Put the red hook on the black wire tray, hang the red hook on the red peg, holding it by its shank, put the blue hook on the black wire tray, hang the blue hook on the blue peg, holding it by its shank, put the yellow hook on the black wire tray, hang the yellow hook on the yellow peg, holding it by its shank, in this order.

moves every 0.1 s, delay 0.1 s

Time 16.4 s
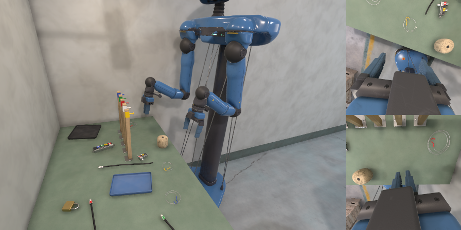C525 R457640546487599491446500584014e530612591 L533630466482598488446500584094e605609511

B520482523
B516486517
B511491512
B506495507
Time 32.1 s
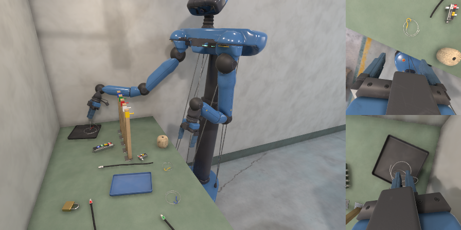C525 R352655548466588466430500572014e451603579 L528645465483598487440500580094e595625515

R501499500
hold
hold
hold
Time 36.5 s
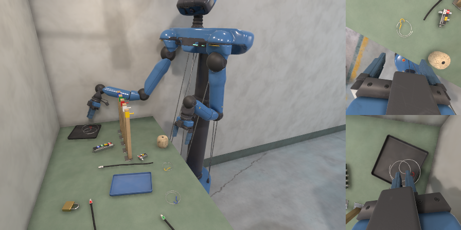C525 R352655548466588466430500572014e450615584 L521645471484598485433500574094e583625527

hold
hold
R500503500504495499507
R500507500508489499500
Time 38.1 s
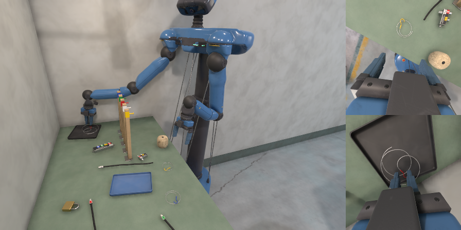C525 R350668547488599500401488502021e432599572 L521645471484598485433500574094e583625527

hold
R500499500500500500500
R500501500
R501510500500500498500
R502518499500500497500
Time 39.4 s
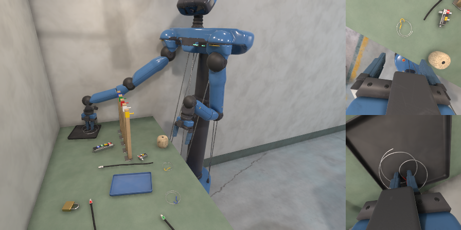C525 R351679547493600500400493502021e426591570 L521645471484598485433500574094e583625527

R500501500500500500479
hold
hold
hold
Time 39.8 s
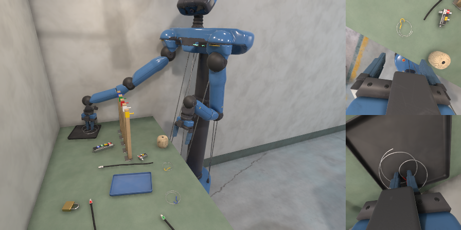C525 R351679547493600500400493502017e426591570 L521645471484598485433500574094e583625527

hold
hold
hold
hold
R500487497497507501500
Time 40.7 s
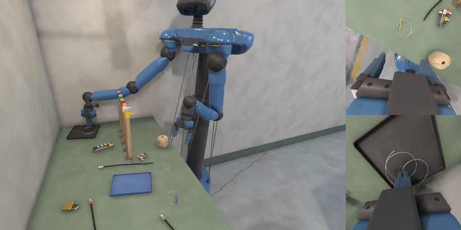C525 R351666545488599496403489521002e435602573 L521645471484598485433500574094e583625527

R497444502494509509500
R496437502494506511500
R496434501494503513500
R496433500495500515500
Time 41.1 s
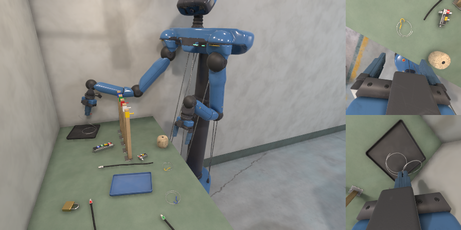C525 R350641546471595489409476534002e440607576 L521645471484598485433500574094e583625527

R496432499497497517500
R495431499500495518500
R495431500503493521500
R495431500505492523500
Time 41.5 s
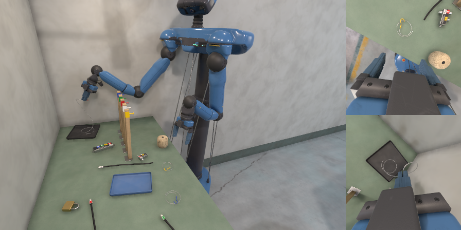C525 R348611546449584485416454530002e441607575 L521645471484598485433500574094e583625527

R496430500508492524500
R497430500512492524500
R500431502515491524500
R504431504517491523500
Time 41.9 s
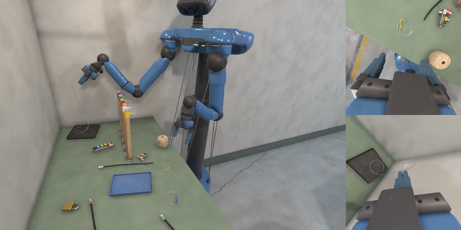C525 R347585546426567488432428513002e439605572 L521645471484598485433500574094e583625527

R512434509520493522500
R522439512522496519500
R532452515523500514500
R538466516523503510500
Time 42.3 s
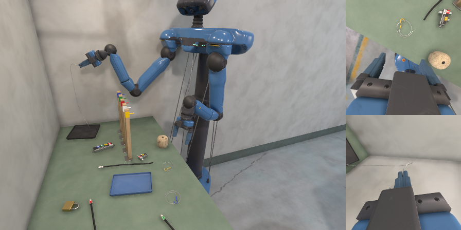C525 R354553550409541497460411478002e438602565 L521645471484598485433500574094e583625527

R536479514520505505500
R529489512515505501500
R516496507508503500500
R504500502503502500500
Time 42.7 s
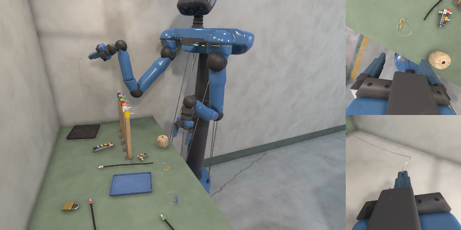C525 R369545555407534512464417457002e441602559 L521645471484598485433500574094e583625527

R499501501
hold
hold
hold
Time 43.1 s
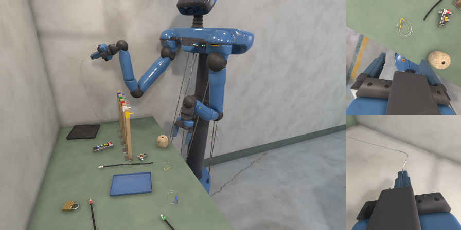C525 R369545556407534514463418456002e441602559 L521645471484598485433500574094e583625527

B496503498
B486509493
B475517488
R507496502 B467523484
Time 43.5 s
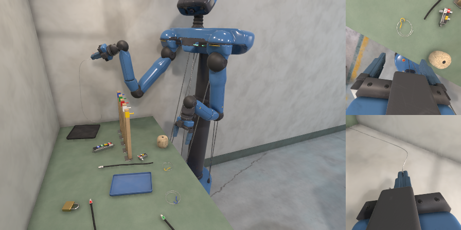C525 R371546558408535515462418457002e448602562 L523646471484598486434501575094e589625527

B465525482
B467523483
B474518487
B485510492
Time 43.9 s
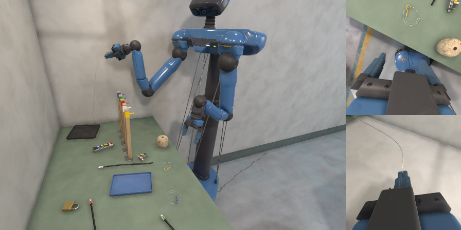C525 R393544570408533520461417459002e465602569 L539645475482597486438500579094e604625527

hold
hold
R494503500500500499500
R501499500
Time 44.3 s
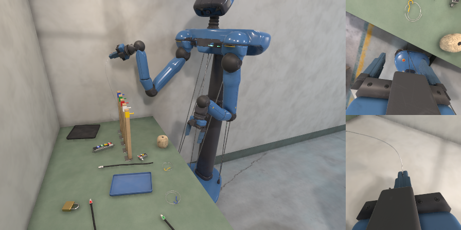C525 R392546571408534521460418459002e466602570 L538645475483598487439500579094e605625527

hold
hold
hold
hold
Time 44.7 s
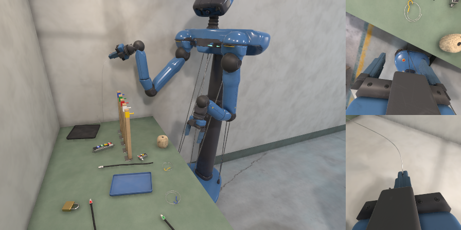C525 R394544571408534521460418459002e466602569 L540645476483598486439500579094e605625527

hold
hold
hold
hold
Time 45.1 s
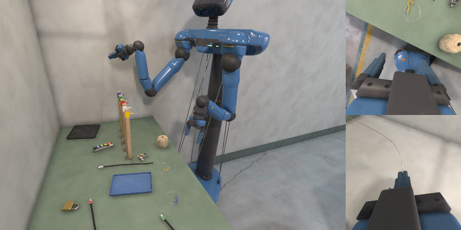C525 R393545571408535521460418459002e466602569 L538645476483598487439500579094e605625527

hold
hold
hold
R502500501501501500500
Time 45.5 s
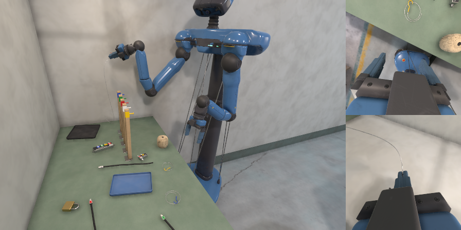C525 R394545571408534521460418459002e466602569 L539645476483598487439500579094e605625527

R515500506507504498500
R531499512514508497500
R547498515521511496500
R558498513525512495500
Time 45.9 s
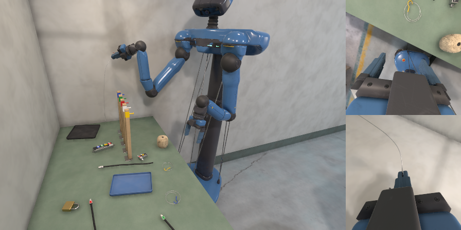C525 R400545574411534530455424453002e469602566 L539645476483598486439500579094e605625527

R562498503527511495500
R560498490527509495500
R553497475527502497500
R545497461526495498500
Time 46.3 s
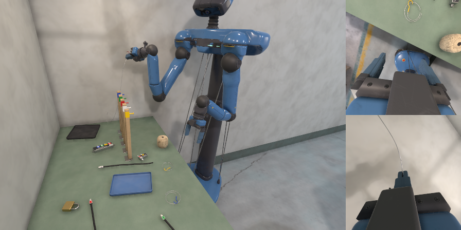C525 R428544573420523555442453434002e490609555 L539645476483598486439500579094e605625527

R533500450525488498500
R522505443525483498500
R515517443524480499500
R510530447523479499500
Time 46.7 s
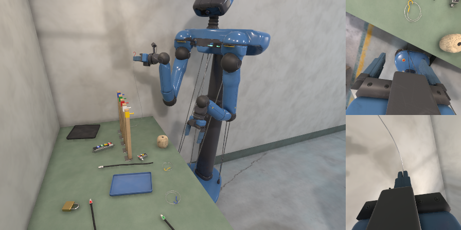C525 R441545550410506544456485411002e507616557 L539645475483598487439500579094e605625527

R505542457522478498500
R501551466522478498500
R499557475522478499500
R497560482522477499500
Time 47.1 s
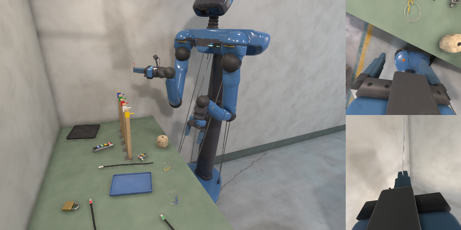C525 R442564532401499514486518403002e517625579 L539645475483598487439500579094e605625527

R495560487522477500500
R495560490522478502500
R496557491520480504500
R497551493518482504500
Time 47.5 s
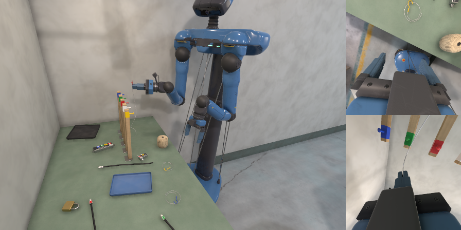C525 R440587528401499485513546412002e523628601 L539645476483598487439500579094e605625527

R498541494515485504500
R498531496511488503500
R499518498
R500506499502498500500
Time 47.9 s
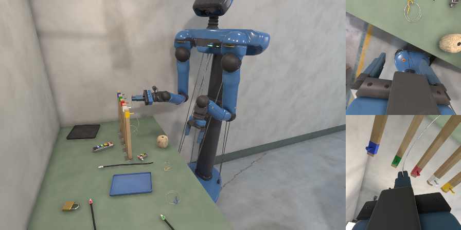C525 R439606525407500462528566430002e531626615 L539645476483598487439500579094e605625527

hold
hold
hold
hold
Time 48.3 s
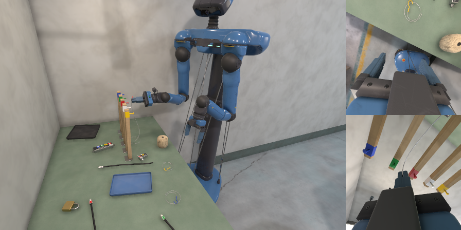C525 R439607525408500461529566431002e531626615 L539645476483598487439500579094e605625527

hold
hold
hold
hold
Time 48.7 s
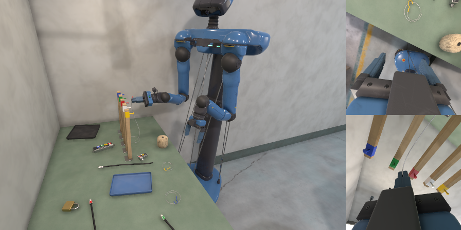C525 R439607525408500461529566431002e531626615 L539645476483598487439500579094e605625527

hold
hold
R494502492
R488503484
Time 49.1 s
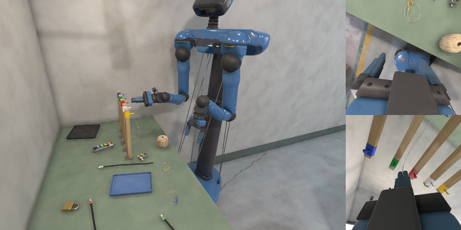C525 R438607524408500461529566431002e530626614 L539645476483598486439500579094e605625527

R487503483
R488503486
R490502491
R492500494
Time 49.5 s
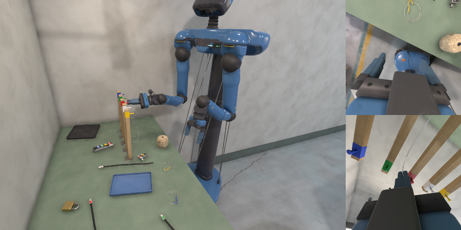C525 R432608517408500462529566431002e527627607 L539645475483598487439500579094e605625527

R495501495
R497503495
R500504494
R502505494
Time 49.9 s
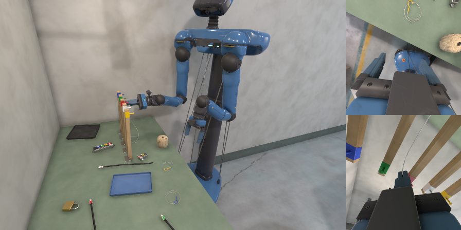C525 R431609515408500462529566431002e525627604 L539645476483598486439500579094e605625527

R502506496
R501507499
R500507500
R500507501
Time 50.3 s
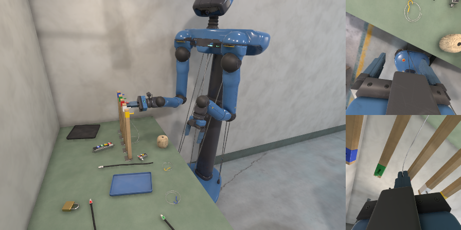C525 R431612514408500461529566431002e525627604 L539645476483598487439500579094e605625527

hold
hold
hold
R500500500500500500516
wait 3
